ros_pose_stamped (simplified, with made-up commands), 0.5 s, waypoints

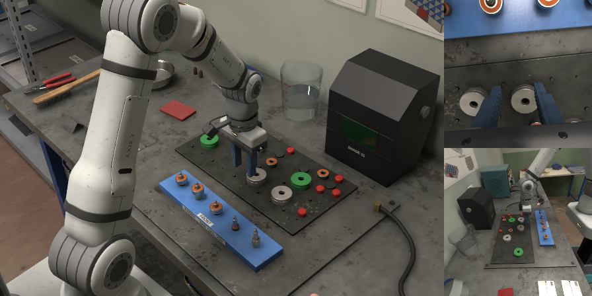R 518 77 994, 0 0 -100, 11 99 0, 40. Base. Camera -208 -612 1823, 55 57 -61, 69 -72 -5
pose: {position: {x: 0.5180, y: 0.0775, z: 0.9942}, orientation: {x: -0.057, y: -0.998, z: 0.001, w: 0.001}}
gripper: {position: 0.0404}
base: {forward: 0.0000, left: 0.0000, turn_left: 0.000}

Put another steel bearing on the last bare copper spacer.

pose: {position: {x: 0.6344, y: 0.0900, z: 0.9679}, orientation: {x: -0.056, y: -0.998, z: 0.000, w: -0.002}}
